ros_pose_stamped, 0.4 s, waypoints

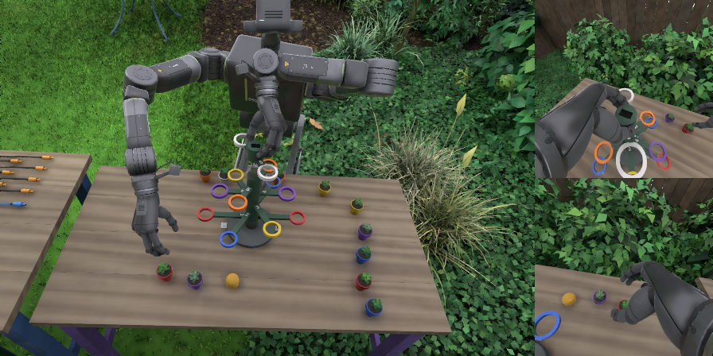R 735 -103 194, -1 42 -91, 100 1 0, 58, tips 15 10 124, 24 83 125, 6 84 125, -10 40 66, -21 39 59. L 504 70 375, 44 -29 -85, -56 -83 0, 36, tips 15 -21 124, 24 -72 125, 7 -73 125, -10 -43 56, -22 -41 51. Base. Camera 1155 214 998, -66 -11 -74, -24 97 7
right_pose: {position: {x: 0.7346, y: -0.1030, z: 0.1940}, orientation: {x: -0.688, y: -0.693, z: -0.151, w: 0.154}}
right_gripper: {position: 0.0581}
right_thumb: {thumb_x: 0.0149, thumb_y: 0.0102, thumb_z: 0.1243}
right_index: {index_x: 0.0241, index_y: 0.0829, index_z: 0.1252}
right_middle: {middle_x: 0.0062, middle_y: 0.0837, middle_z: 0.1252}
right_ring: {ring_x: -0.0099, ring_y: 0.0400, ring_z: 0.0658}
right_little: {little_x: -0.0212, little_y: 0.0386, little_z: 0.0591}
left_pose: {position: {x: 0.5042, y: 0.0702, z: 0.3747}, orientation: {x: 0.920, y: -0.280, z: 0.264, w: 0.080}}
left_gripper: {position: 0.0362}
left_thumb: {thumb_x: 0.0152, thumb_y: -0.0210, thumb_z: 0.1242}
left_index: {index_x: 0.0242, index_y: -0.0716, index_z: 0.1254}
left_middle: {middle_x: 0.0068, middle_y: -0.0728, middle_z: 0.1250}
left_ring: {ring_x: -0.0104, ring_y: -0.0431, ring_z: 0.0560}
left_little: {little_x: -0.0219, little_y: -0.0415, little_z: 0.0509}
base: {forward: 0.0000, left: 0.0000, turn_left: 0.000}

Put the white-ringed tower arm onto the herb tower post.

right_pose: {position: {x: 0.7346, y: -0.1028, z: 0.1938}, orientation: {x: -0.688, y: -0.693, z: -0.150, w: 0.154}}
right_gripper: {position: 0.0583}
right_thumb: {thumb_x: 0.0150, thumb_y: 0.0102, thumb_z: 0.1243}
right_index: {index_x: 0.0240, index_y: 0.0827, index_z: 0.1252}
right_middle: {middle_x: 0.0066, middle_y: 0.0844, middle_z: 0.1252}
right_ring: {ring_x: -0.0100, ring_y: 0.0408, ring_z: 0.0652}
right_little: {little_x: -0.0213, little_y: 0.0389, little_z: 0.0586}
left_pose: {position: {x: 0.5064, y: 0.0717, z: 0.3425}, orientation: {x: 0.919, y: -0.292, z: 0.255, w: 0.076}}
left_gripper: {position: 0.0217}
left_thumb: {thumb_x: 0.0173, thumb_y: -0.0433, thumb_z: 0.1190}
left_index: {index_x: 0.0227, index_y: -0.0606, index_z: 0.1231}
left_middle: {middle_x: 0.0066, middle_y: -0.0626, middle_z: 0.1219}
left_ring: {ring_x: -0.0108, ring_y: -0.0427, ring_z: 0.0556}
left_little: {little_x: -0.0215, little_y: -0.0414, little_z: 0.0509}
